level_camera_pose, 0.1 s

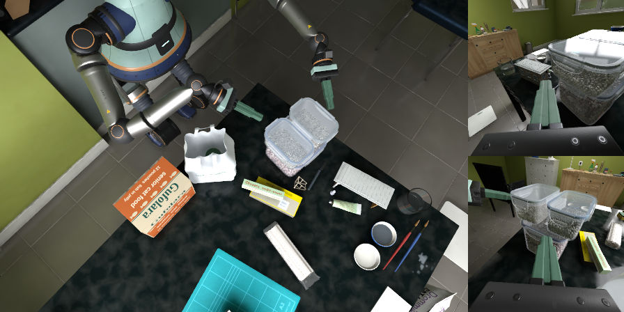R 95 920 485, 88 37 -30, -33 2 -94, 0. L 342 927 532, 15 26 -95, -99 1 -15, 0. Camera 1841, 1 94 35, 100 -1 0
R524730371588537470467502406000 L585732383515526405401501485000

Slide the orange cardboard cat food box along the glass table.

R526731369 L585732382515526405401501485000
